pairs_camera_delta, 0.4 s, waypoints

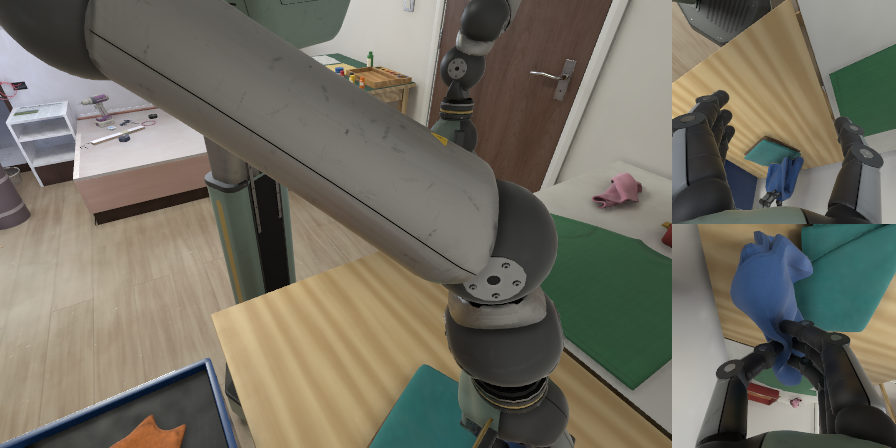R 202 232 407, 37 68 64, -74 -20 64, 5, tips 0 -9 143, 23 4 144, 0 14 147, -23 7 145. L 224 -67 747, 0 90 44, 100 3 -5, 122, tips 0 71 145, 23 -69 147, 0 -69 146, -23 -69 147. Base. Camera 594, 0 -81 -59

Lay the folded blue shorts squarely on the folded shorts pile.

R: position x=-53 y=+15 z=+86 rotation rx=-20.1 ry=+1.0 rz=+2.2 grip=-5 thumb thumb_x=+0 thumb_y=+13 thumb_z=-7 index index_x=+0 index_y=-3 index_z=-1 middle middle_x=+0 middle_y=-12 middle_z=-4 ring ring_x=+0 ring_y=-5 ring_z=-2 | L: position x=+0 y=+0 z=+0 grip=-1 thumb thumb_x=+0 thumb_y=+0 thumb_z=+0 index index_x=+0 index_y=+0 index_z=-1 middle middle_x=+0 middle_y=+0 middle_z=+0 ring ring_x=+0 ring_y=+0 ring_z=-1
